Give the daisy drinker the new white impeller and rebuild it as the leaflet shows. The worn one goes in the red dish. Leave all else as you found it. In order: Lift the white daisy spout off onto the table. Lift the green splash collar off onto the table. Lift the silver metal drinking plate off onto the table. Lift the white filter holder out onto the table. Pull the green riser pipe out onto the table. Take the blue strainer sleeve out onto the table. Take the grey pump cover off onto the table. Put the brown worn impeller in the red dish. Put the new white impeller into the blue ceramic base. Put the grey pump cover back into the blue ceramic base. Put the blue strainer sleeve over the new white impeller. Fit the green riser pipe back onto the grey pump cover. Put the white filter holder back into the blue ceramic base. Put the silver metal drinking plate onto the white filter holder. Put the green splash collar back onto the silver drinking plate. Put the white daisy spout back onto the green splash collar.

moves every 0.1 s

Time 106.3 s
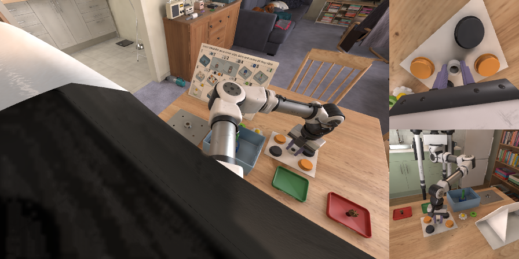C550 R612644339500600501556500417029e523568337

R500495500
R500490500
R500487500
R500486500
R500490500
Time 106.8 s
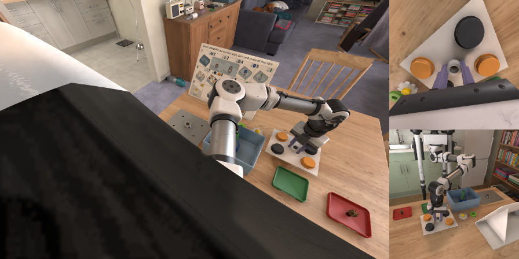C550 R612639339500600501556501417029e522566337

hold
hold
hold
R500493500
R500484500
R499470500e499483498
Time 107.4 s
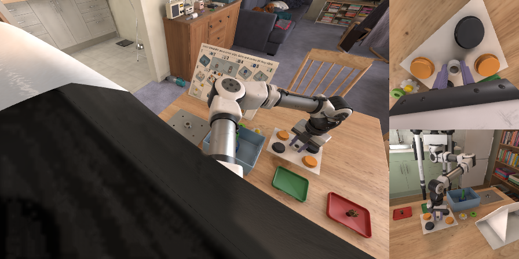C550 R611636339500600501556500417029e522565336

R497458500e496477497
R490451501e490473496
R483452501e482474496
R472457502e473477496
R463465502
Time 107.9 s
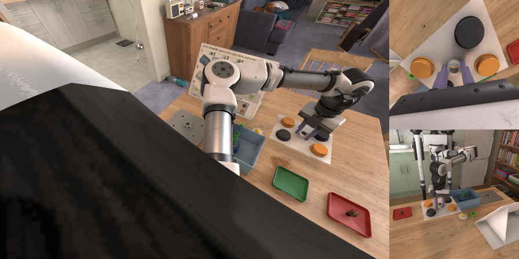C550 R606614339501600501556501417029e513551334

R455476503
R450485503
R448493503e450495491
R447498503e450496488
R447500503e450499485
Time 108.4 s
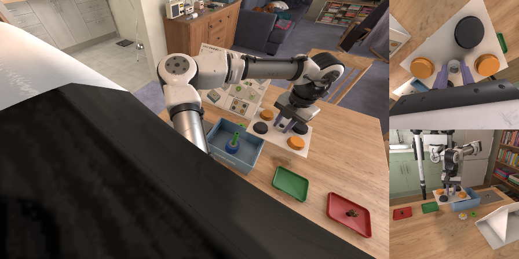C550 R578605341501600501556501417029e487547330

R447500503e451502483
R447500503e451503480
R447500503e453504477
R451504503e458507477
R458509502e465508479
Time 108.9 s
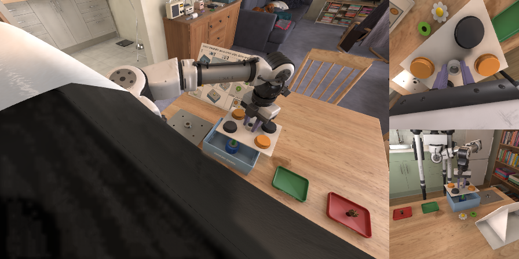C550 R550606342501600501556501417029e462550319

R474514501
R490516500
R498514500
R500510500
R500507500
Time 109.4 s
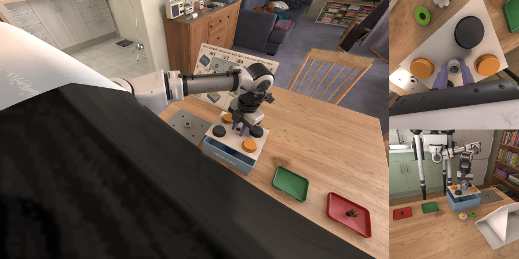C550 R542613342500600501556501417029e456554316

R500506500
hold
hold
R500499500
hold
R500501500
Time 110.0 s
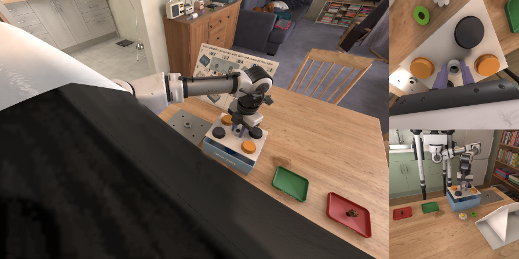C550 R542615342500600501556501417029e456555316

R500507500
R500514500
R500521500e500508502
R500526500e500508502
R500524500
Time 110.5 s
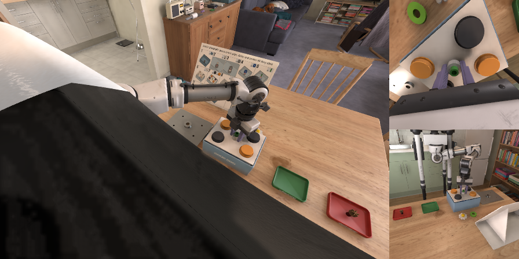C550 R542623342500600501556501417029e456558317

R500519500
R500513500
R500510500500500500521
hold
hold
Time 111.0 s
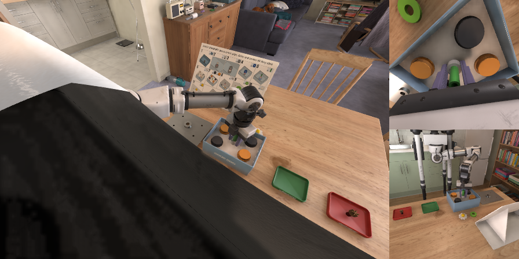C550 R542630343500600501556501417038e456562318

R500501500
hold
hold
R500493500
R500483500
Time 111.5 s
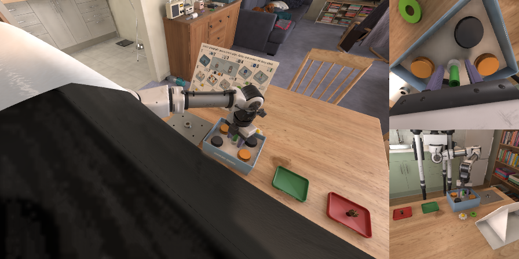C550 R542629342500600501556501417050e456562318

R500468500
R499457501500500500509e500477494
R492453506e496476490
R483457511e491482487
R470474520e484493484
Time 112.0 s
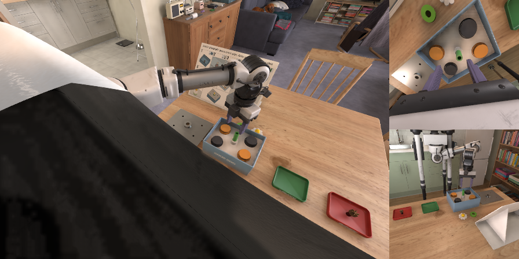C550 R537607346500600501556501417059e454552314

R459492527e479503482
R454501530e479509483
R454504531e482510485
R455508530e484510486
R455512530e487510488
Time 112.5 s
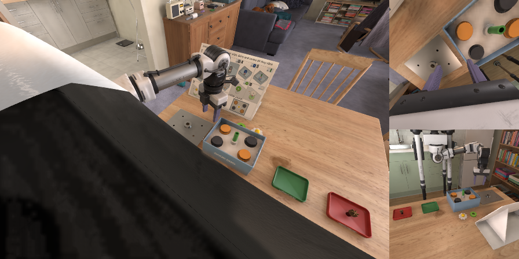C550 R516608360500600500556500417059e444556305

R456517529e489513491
R459523527e491514493
R463531524
R469538521
R478543516
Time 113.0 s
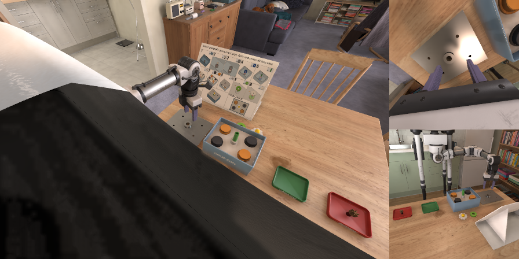C550 R493624375500600500556500417059e439565302

R486544510e497521499
R493534505e499514500
R497522502
R500511500501500500500
hold
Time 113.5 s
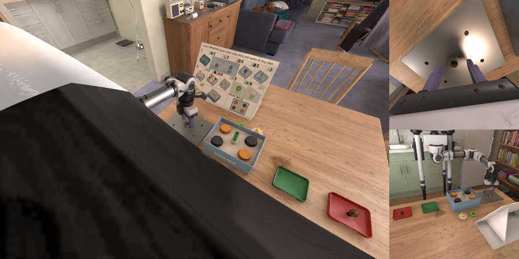C550 R490637377500600501556501417059e439572302

hold
hold
R500504500
R500509501
R500512501
R500511500
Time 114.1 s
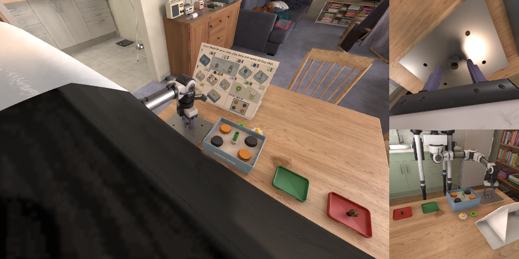C550 R490640377500600501556501417059e439574302

hold
R500501500
R500500500500500500460
R500500500500500500460
R500500500500500500460
hold
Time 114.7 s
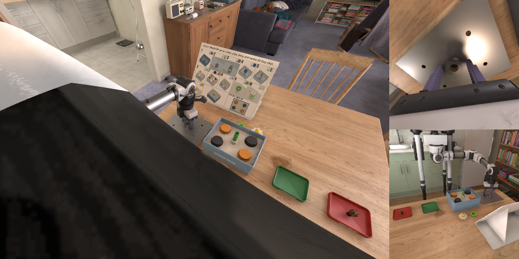C550 R490642377500600501556501417049e439575302

R500500500500500500460
R500500500500500500463
R500499500
R500495500
R500490500
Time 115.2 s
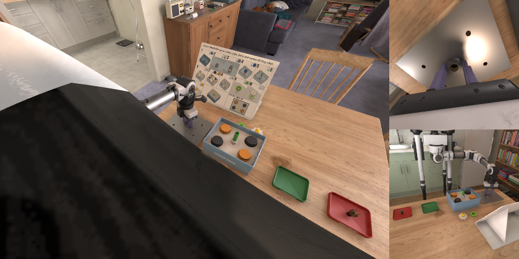C550 R490641377500600501556501417037e439575302

R500487500
R500486500
R500490500
Re500496500
hold
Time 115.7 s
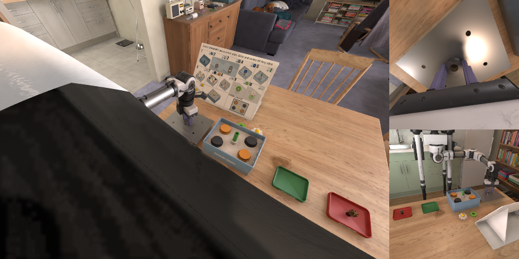C550 R490637377500600501556501417037e439573302

hold
hold
hold
R500492500
R500483500
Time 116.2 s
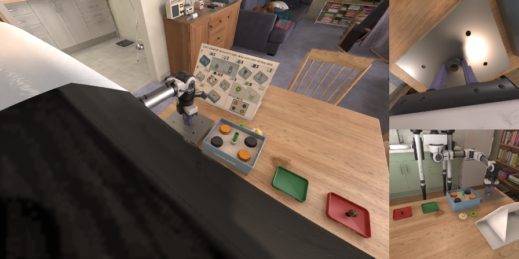C550 R490635377500600501556501417037e439573302

R502470499e501484500
R505459496e502478500
R512453492e503476500
R520455487e504476500
R529463481e506478502
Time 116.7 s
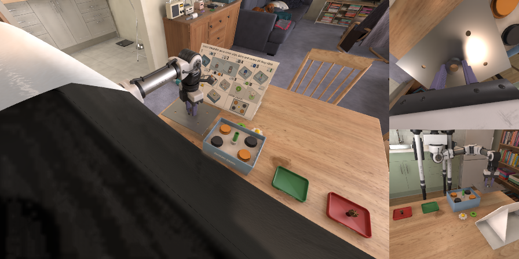C550 R497613373500600501556501417037e440562302

R535472476e507481503
R540482473e508487506
R543490471e510491509
R544496471e512492511
R544498471e514493513
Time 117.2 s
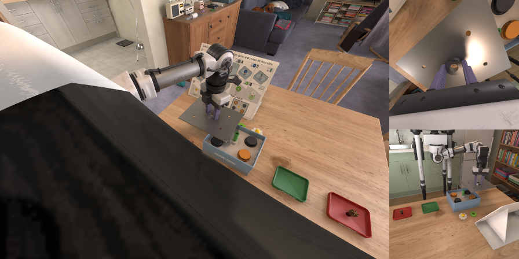C550 R519606358500600501556501417037e444554305

R544499471e516494515
R544500470e519494517
R541502472e520495517
R536504476e520496516
R524509484e513500511
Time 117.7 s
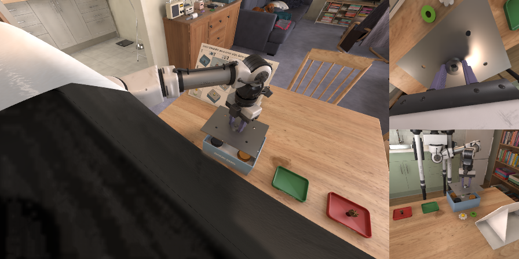C550 R541608343500600501556501417037e454551314

R511513492
R503512498
R501509500
R500508500
R500506500
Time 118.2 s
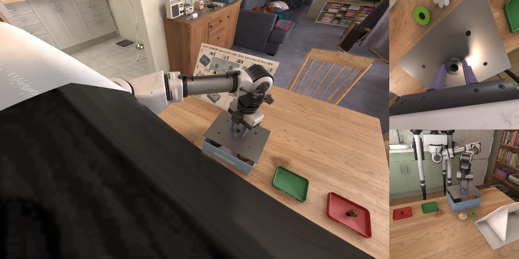C550 R542614342500600501556501417037e456554316

R500503500
hold
hold
hold
R499506500
R499513500
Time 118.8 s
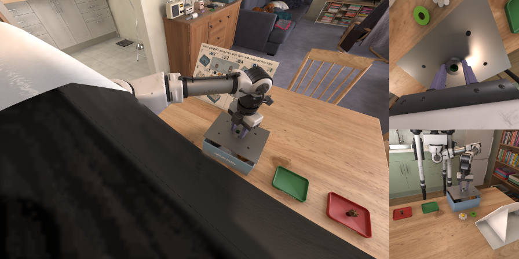C550 R542616342500600501556501417037e456555316

R500516500
R501515500
R500512500e501502501
R500509500500500500521
R500504500
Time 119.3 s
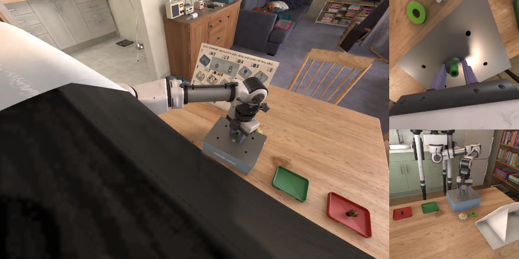C550 R542623342500600501556501417037e456558317

hold
hold
hold
hold
hold
hold
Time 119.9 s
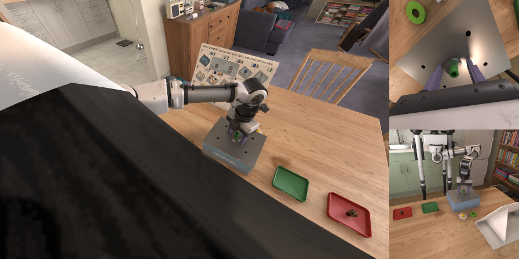C550 R542623342500600501556501417058e456558317

R500492500
R501483501500500500509
R504473509
R509469519
R517481532e524490514
